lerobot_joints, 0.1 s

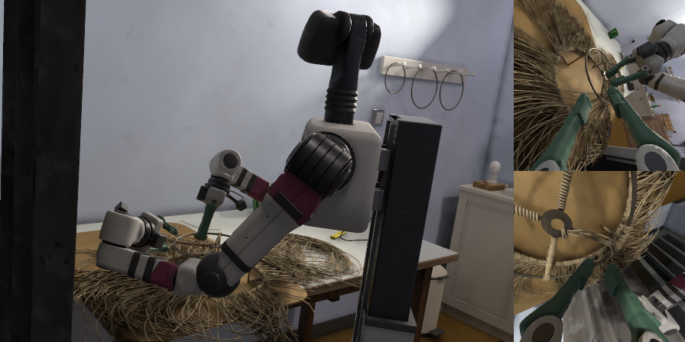R joints 10 39 115 -113 98 -168, 361 -191 904, 15 46 -87, -29 87 41, 20. L joints 31 -2 65 -111 96 168, 419 -64 923, -23 -90 -36, -32 -28 90, 28. Torso joints 754. Camera 79 1144 1355, 11 -97 -19, -99 -13 11
{"right_j1.pos": 9.7, "right_j2.pos": 38.8, "right_j3.pos": 114.6, "right_j4.pos": -112.8, "right_j5.pos": 98.1, "right_j6.pos": -167.9, "right_grip.pos": 20, "left_j1.pos": 30.5, "left_j2.pos": -2.4, "left_j3.pos": 65.4, "left_j4.pos": -110.7, "left_j5.pos": 95.8, "left_j6.pos": 168.3, "left_grip.pos": 28, "t1.pos": 753.9}

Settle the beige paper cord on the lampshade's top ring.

{"right_j1.pos": 10.9, "right_j2.pos": 44.2, "right_j3.pos": 116.0, "right_j4.pos": -107.2, "right_j5.pos": 97.1, "right_j6.pos": -164.9, "right_grip.pos": 20, "left_j1.pos": 30.5, "left_j2.pos": -2.3, "left_j3.pos": 65.3, "left_j4.pos": -110.7, "left_j5.pos": 95.8, "left_j6.pos": 168.3, "left_grip.pos": 28, "t1.pos": 753.8}
